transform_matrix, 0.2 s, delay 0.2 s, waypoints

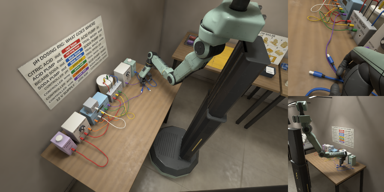R 440 -255 901, -30 5 -95, 71 68 -18, 12, tips 22 34 129, 23 78 130, 8 52 89, -13 48 80. Base. Camera 207 738 1976, 16 -60 -78, -96 -29 3
matrix: -0.639 0.710 -0.295 0.440 0.731 0.680 0.052 -0.255 0.238 -0.182 -0.954 0.901; gripper: 0.012; thumb: 0.022 0.034 0.129; index: 0.023 0.078 0.130; middle: 0.008 0.052 0.089; ring: -0.013 0.048 0.080
base: 0.000 0.000 0.000

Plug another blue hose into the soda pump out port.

matrix: -0.731 0.614 -0.299 0.417 0.624 0.778 0.073 -0.230 0.278 -0.134 -0.951 0.896; index: 0.023 0.078 0.131; middle: 0.008 0.053 0.089; ring: -0.013 0.048 0.079
base: 0.000 0.000 -0.001
